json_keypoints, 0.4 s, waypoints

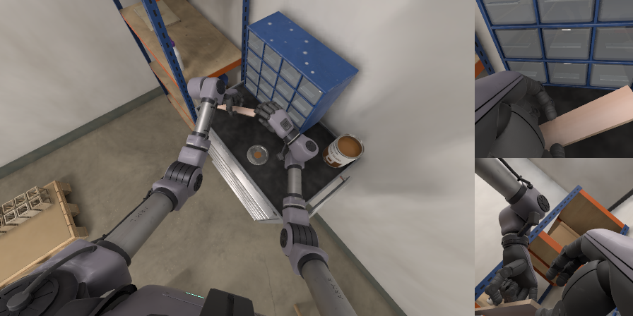R 629 21 1102, 54 72 -45, 16 43 89, 37, tips 15 21 124, 23 72 125, 5 73 125, -13 73 122, -34 73 109. L 681 121 1036, -16 -44 -88, -98 21 8, 17, tips 15 -24 108, 23 -67 109, 5 -45 63, -12 -42 56, -28 -39 51. Base. Camera 214 13 1669, 35 9 -93, 24 -97 0
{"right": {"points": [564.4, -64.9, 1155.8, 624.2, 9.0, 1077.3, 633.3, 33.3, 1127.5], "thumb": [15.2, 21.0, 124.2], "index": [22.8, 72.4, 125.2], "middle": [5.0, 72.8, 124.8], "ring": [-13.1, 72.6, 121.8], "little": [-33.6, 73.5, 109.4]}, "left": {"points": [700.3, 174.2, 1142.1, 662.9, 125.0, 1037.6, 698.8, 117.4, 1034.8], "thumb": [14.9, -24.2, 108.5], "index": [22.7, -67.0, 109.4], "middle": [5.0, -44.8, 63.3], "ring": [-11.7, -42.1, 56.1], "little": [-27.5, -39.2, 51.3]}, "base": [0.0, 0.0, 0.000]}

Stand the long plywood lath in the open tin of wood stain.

{"right": {"points": [587.6, -32.6, 1119.6, 652.5, 43.9, 1048.0, 655.9, 67.9, 1098.7], "thumb": [15.3, 21.0, 124.1], "index": [22.6, 72.4, 125.1], "ring": [-13.4, 72.4, 121.8], "little": [-33.2, 73.4, 109.4]}, "left": {"points": [700.1, 174.4, 1141.9, 670.2, 123.6, 1036.9, 691.1, 119.2, 1035.2], "thumb": [15.7, -31.1, 106.5], "index": [21.8, -59.9, 106.7], "middle": [5.0, -44.3, 63.3], "ring": [-11.5, -41.7, 56.3], "little": [-27.3, -39.3, 51.2]}, "base": [0.0, 0.1, 0.000]}
